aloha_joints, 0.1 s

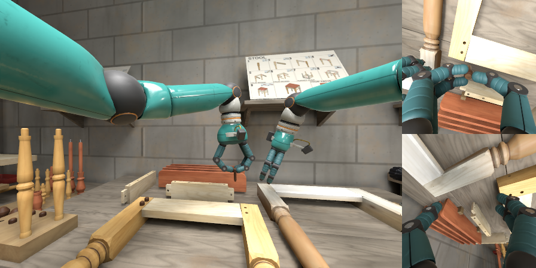R joints 111 41 -75 48 98 -68 -130, 731 -105 825, 23 28 -93, -93 36 -12, 98, tips 0 -58 145, 12 56 147, -12 57 147. L joints 107 25 -50 52 70 -98 -28, 642 12 839, 3 -8 -100, -28 96 -8, 5, tips 0 13 129, 12 -9 131, -12 -9 131. Torso joints 364. Base. Head 12 0. Camera 181 19 958, 98 21 -1, 21 -98 0
[1.874, 0.435, -0.873, 0.916, 1.222, -1.709, -0.482, 0.04, 0.000, 0.013, 0.129, 0.012, -0.009, 0.131, -0.012, -0.009, 0.131, 1.938, 0.720, -1.307, 0.844, 1.708, -1.183, -2.276, 0.77, 0.000, -0.058, 0.145, 0.012, 0.056, 0.147, -0.012, 0.057, 0.147, 0.364, 0.000, 0.000, 0.000, 0.211, 0.008]

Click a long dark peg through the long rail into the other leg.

[1.851, 0.373, -0.955, 0.914, 1.224, -1.678, -0.520, 0.01, 0.000, 0.011, 0.128, 0.012, -0.006, 0.130, -0.012, -0.007, 0.130, 1.938, 0.720, -1.306, 0.845, 1.708, -1.182, -2.276, 0.78, 0.000, -0.059, 0.145, 0.012, 0.057, 0.147, -0.012, 0.057, 0.147, 0.364, 0.000, 0.000, 0.000, 0.211, 0.008]
